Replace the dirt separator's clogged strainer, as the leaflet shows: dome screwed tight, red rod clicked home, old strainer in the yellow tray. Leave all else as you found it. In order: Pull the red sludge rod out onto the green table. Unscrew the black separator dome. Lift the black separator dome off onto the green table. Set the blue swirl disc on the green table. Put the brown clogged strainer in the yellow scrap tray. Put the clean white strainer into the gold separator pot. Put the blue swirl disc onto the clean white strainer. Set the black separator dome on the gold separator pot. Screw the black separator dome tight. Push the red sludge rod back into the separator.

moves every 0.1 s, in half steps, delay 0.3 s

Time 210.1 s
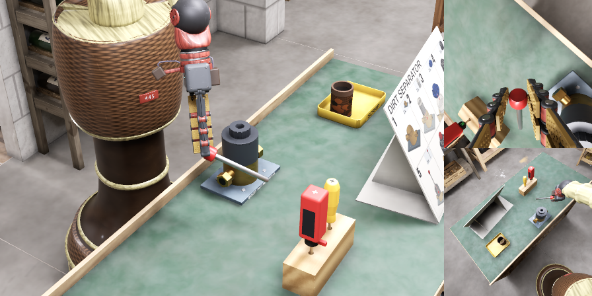C535 R485727579506591460484541590030e444602682

R512452522485476524500
R512450520485476524500
R512450520487474524500
R510452522487474524500
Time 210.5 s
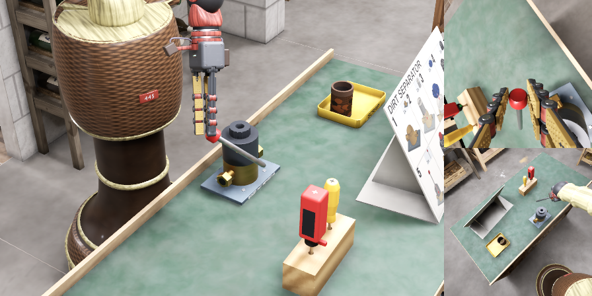C535 R487718583498588452460543580030e445597691

R510452522487474524500
R510450522487474524500
R510452522487474524500
R510454522485474524500
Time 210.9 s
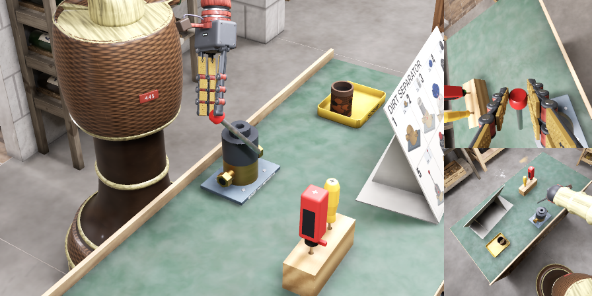C535 R490708587493582443438542566030e445593699

R510458522485476524500
R513462524487476524500
R515464526487474524500
R515470530487474524500
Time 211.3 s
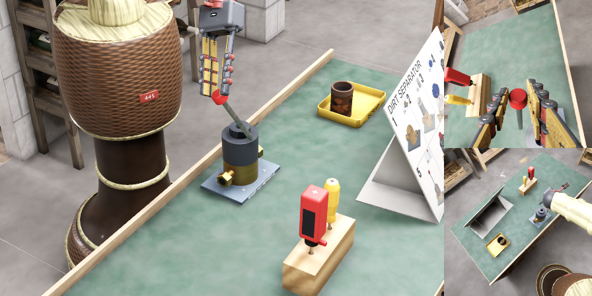C535 R492699592491574433420535549030e444590707

R515474532485474524500
R517478534485474524500
R517486536487474524500
R519488536488474522500
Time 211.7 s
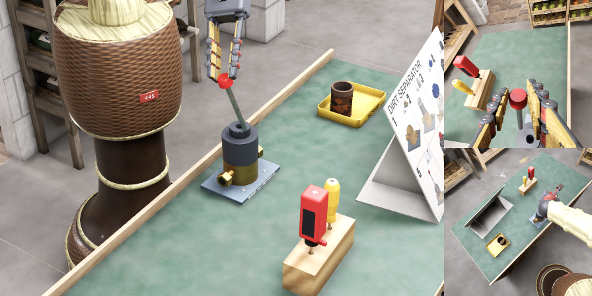C535 R496692598492566425407523530030e443588713

R519494538488476522500
R517496532490480518500
R511498524494486514500
R506496512498492506500
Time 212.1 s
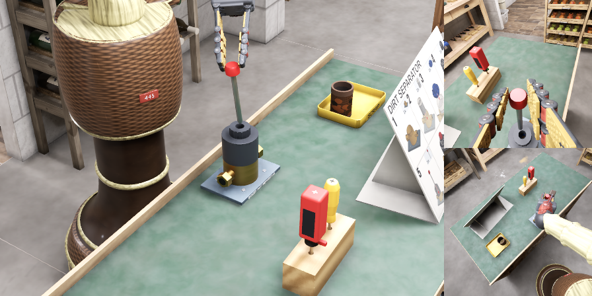C535 R500690605497557418401508510030e441588719

hold
hold
hold
R496496502
